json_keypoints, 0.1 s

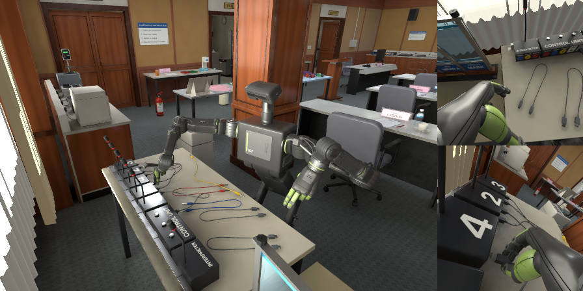R 452 -459 846, 7 -14 -99, -45 -89 9, 9, tips 15 32 125, 24 57 126, 6 55 126, -10 43 56, -22 42 51. L 380 344 1078, -33 -36 -87, -93 -1 36, 96, tips 15 12 123, 23 -106 124, 6 -106 125, -10 -40 66, -21 -39 60. Base. Camera 1192 655 1642, -69 -60 -40, -65 76 0
{"right": {"points": [443.1, -442.7, 964.1, 458.2, -446.7, 844.2, 445.1, -472.3, 846.9], "thumb": [15.0, 32.1, 124.9], "index": [24.3, 56.9, 125.9], "middle": [6.4, 55.0, 126.0], "ring": [-10.1, 42.6, 55.9], "little": [-21.9, 41.9, 50.9]}, "left": {"points": [419.8, 386.7, 1182.8, 326.2, 343.0, 1098.6, 434.5, 344.4, 1057.2], "thumb": [15.1, 12.3, 123.0], "index": [23.2, -105.6, 124.3], "middle": [6.0, -106.2, 125.3], "ring": [-9.7, -40.3, 66.2], "little": [-21.5, -38.5, 59.9]}, "base": [0.0, 0.0, 0.000]}

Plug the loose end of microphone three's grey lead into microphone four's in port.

{"right": {"points": [450.7, -445.1, 964.3, 464.2, -453.2, 844.9, 455.1, -471.0, 846.8], "thumb": [16.2, 47.6, 119.8], "index": [22.3, 48.4, 123.0], "middle": [5.7, 46.6, 122.1], "ring": [-10.2, 42.9, 55.6], "little": [-21.3, 41.2, 51.2]}, "left": {"points": [419.3, 386.5, 1183.1, 325.8, 342.9, 1098.7, 434.2, 344.4, 1057.5], "thumb": [15.1, 12.0, 123.1], "index": [22.6, -105.7, 124.2], "middle": [5.5, -106.2, 125.3], "ring": [-9.7, -40.3, 66.1], "little": [-21.3, -38.5, 59.8]}}
